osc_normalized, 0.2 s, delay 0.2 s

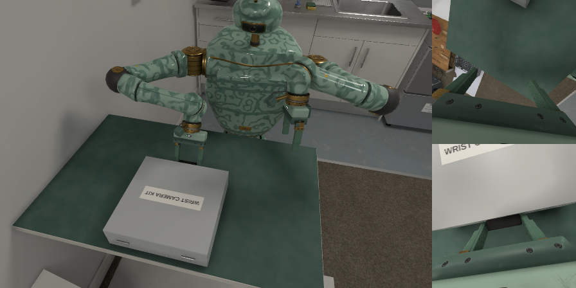R 484 -199 71, 45 -5 -89, -9 -100 1, 70. L 468 141 218, 26 3 -96, -95 -13 -27, 110. Base. Camera 1137 -24 798, -72 -8 -69, -13 99 1

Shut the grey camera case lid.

[0.001, 0.000, -0.015, 0.005, 0.021, 0.010, -0.14, 0.000, 0.000, 0.000, 0.000, 0.000, 0.000, -1.00, 0.000, 0.000, 0.000]
